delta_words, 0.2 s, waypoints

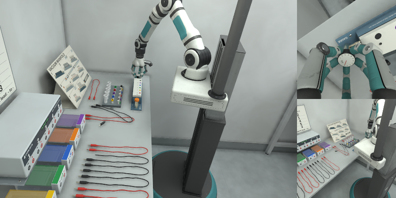R -9 763 1537, 0 100 0, -99 0 -13, 36, tips 0 -26 147, 25 -8 146, 15 21 146, -15 21 146, -25 -8 146. Base. Camera 843, 5 53 84, 100 -9 0

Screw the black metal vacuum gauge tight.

R near 1 tipnear 1 cw 25 close 15t500514493i485505492m490487492r510487492l517505491 B500500500
